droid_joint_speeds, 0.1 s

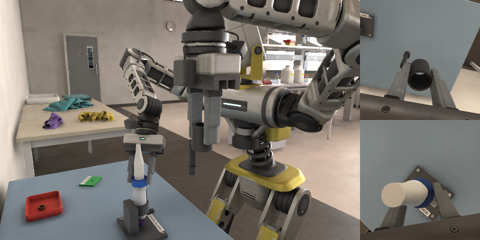R joints 123 26 -126 117 -97 38 52, 443 -28 910, 37 34 -87, 67 -74 0, 42. L joints 136 37 -123 75 -56 98 -159, 484 261 1105, 0 0 -100, 15 99 0, 32. Torso joints 334. Base. Camera 755 552 1208, -60 -77 -20, -79 61 0

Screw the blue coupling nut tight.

[-0.19, -0.38, 0.34, 0.01, -0.43, 1.04, 1.99, 0.73, 0.00, 0.01, 0.00, 0.02, 0.00, -0.01, 0.01, 0.83, 0.006, 0.000, 0.000, 0.00]
